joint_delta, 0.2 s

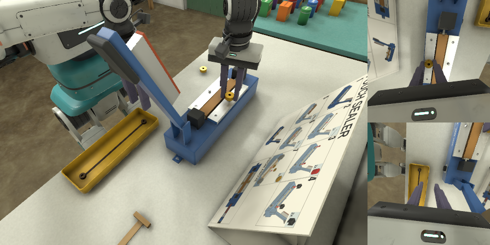R joints 120 23 -102 106 -63 84 -16, 384 -55 954, 0 0 -100, 100 7 0, 38. L joints 120 24 -125 79 122 -77 151, 534 162 909, -1 0 -100, -95 -32 1, 28. Torso joints 268. Camera 804 -300 1385, -48 46 -75, 74 67 -6

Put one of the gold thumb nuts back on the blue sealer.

L489508517510475499400473
